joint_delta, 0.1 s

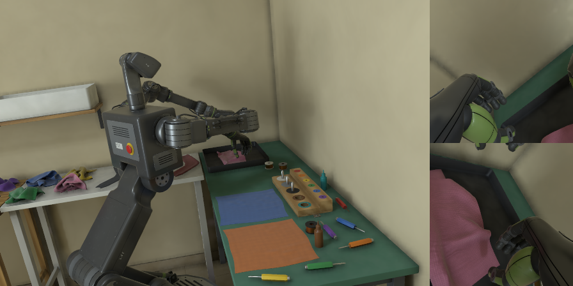R joints 85 11 -100 80 -132 69 -99, 581 17 58, 2 -2 -100, 100 1 2, 30, tips 15 24 125, 21 69 125, 4 70 125, -12 70 121, -28 72 109. L joints 109 28 -141 69 -148 -14 -98, 685 137 158, 32 -25 -91, -67 62 -41, 36, tips 15 -21 124, 21 -72 125, 4 -72 125, -13 -73 122, -28 -75 109. Torso joints 351. Base. Camera -694 -1220 663, 64 71 -29, 71 -69 -12

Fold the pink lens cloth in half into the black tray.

R500500500500500500500501t500500499i500500499m500500500r500500500l500500500 L459488572491519619478500t500500500i500500500m500500500r500500499l501500501 B500500500
